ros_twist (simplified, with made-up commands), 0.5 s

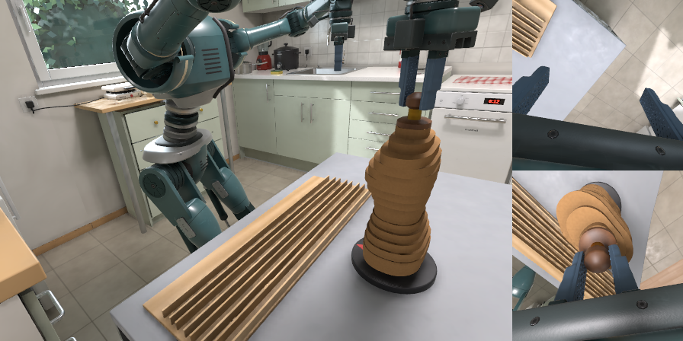R 596 -339 330, 0 0 -100, 62 -78 0, 28. L 463 176 342, 0 0 -100, 0 100 0, 110. Base. Camera 490 -838 433, -29 86 -41, 96 28 -8

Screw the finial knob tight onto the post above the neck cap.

right_twist: {linear: {x: -0.001, y: -0.001, z: 0.000}, angular: {x: 0.00, y: 0.00, z: -0.04}}
right_gripper: {position: 0.043}
left_twist: {linear: {x: 0.000, y: 0.000, z: 0.000}, angular: {x: 0.00, y: 0.00, z: 0.00}}
left_gripper: {position: 0.110}
cmd_vel: {linear: {x: 0.000, y: 0.000}, angular: {z: 0.000}}
